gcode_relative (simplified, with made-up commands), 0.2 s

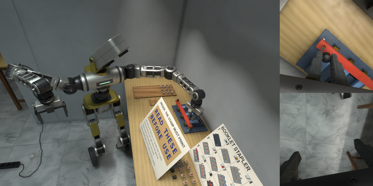R 318 -342 328, 0 0 -100, 0 100 0, 110. L 514 472 142, 0 0 -100, -98 -19 1, 17. Base. Camera 1066 -247 1009, -68 38 -63, 46 89 4

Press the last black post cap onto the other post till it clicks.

T2 G91 G1 X3.4 Y2.1 Z-19.4 A0.4 B-0.2 C1.4 S10.6
